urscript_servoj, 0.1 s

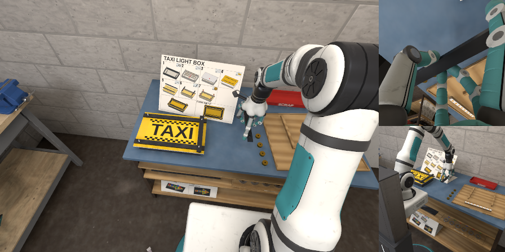R joints 0 26 107 1 47 84, 574 1 127, 0 1 -100, 9 -100 -1, 18, tips 0 -19 146, 90 -29 145, 9 14 146, -9 13 146, -89 -29 145. Torso joints 718. Base. Head 8 53. Camera 16 197 796, 59 8 -80, 14 -99 0
servoj([0.0040, 0.4539, 1.8648, 0.0097, 0.8222, 1.4699])
rq_move(225)
set_thumb([0.000, -0.019, 0.146])
set_index([0.090, -0.029, 0.145])
set_middle([0.009, 0.014, 0.146])
set_ring([-0.009, 0.013, 0.146])
set_little([-0.089, -0.029, 0.145])
set_torso([0.718])
set_base([0.000, 0.000, 0.0000])
set_head([0.1396, 0.9263])

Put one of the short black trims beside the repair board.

servoj([0.1153, 0.5001, 1.7902, -0.0016, 0.8493, 1.3617])
rq_move(249)
set_thumb([0.000, -0.001, 0.136])
set_middle([0.005, 0.002, 0.140])
set_ring([-0.004, -0.001, 0.138])
set_base([0.000, 0.000, -0.0002])
set_head([0.1379, 0.9261])
